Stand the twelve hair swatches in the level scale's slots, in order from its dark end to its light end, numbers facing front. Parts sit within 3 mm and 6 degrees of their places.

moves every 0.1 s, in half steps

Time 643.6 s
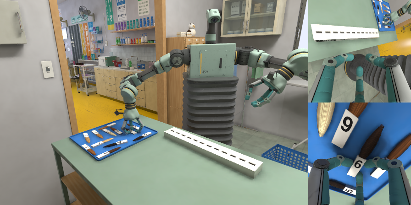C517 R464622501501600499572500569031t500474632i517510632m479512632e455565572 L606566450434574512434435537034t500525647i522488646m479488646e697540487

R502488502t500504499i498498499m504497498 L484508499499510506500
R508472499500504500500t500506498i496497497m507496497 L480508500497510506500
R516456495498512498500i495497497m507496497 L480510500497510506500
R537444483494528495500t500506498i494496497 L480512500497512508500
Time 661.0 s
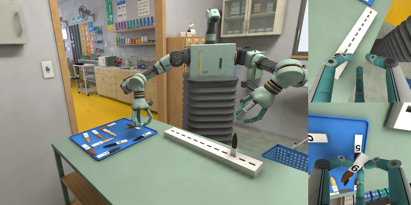C517 R481605484504597474537475411022t500476633i516511631m488509631e456567564 L590578437447580528489461591034t500525647i522488647m479488646e666542473

R606474451474400526500e535552435 L505510516522482524500
R606476453474400530500e542554430 L505512516522484524500
R606478453473402534500t500507496i499496499m500493498e548556426 L503512514522484524500
R606478451473402536500e554556423 L503512514522484522500
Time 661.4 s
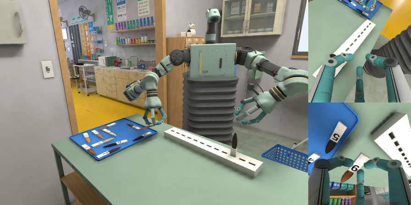C517 R499601475506593463584475452023t500476633i516511631m488509631e462575553 L590580439433568532487448584034t500525647i522488647m479488646e670549476

R606478451471404539500e562554422 L501512512522486522500
R606478451472406543500e567552420 L497510512520488520500
R608478453472408545500e574550421 L495510512518490519500
R608480453472408549500 L491510513515490515500
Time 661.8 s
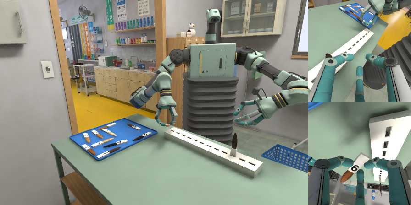C517 R518598466507587451600496508023t500476633i516511631m488509631e472584540 L589582441424555534488436576034t500525647i522488647m479488646e672556479

R606480451470410551500 L489510511515492513500
R606482451470412553500i500495499m499493499e585538433 L485508509513494511500
R606482453469414555500e585532437 L483508510511496509500
R606482453469416559500e581524439 L481506508507496507500
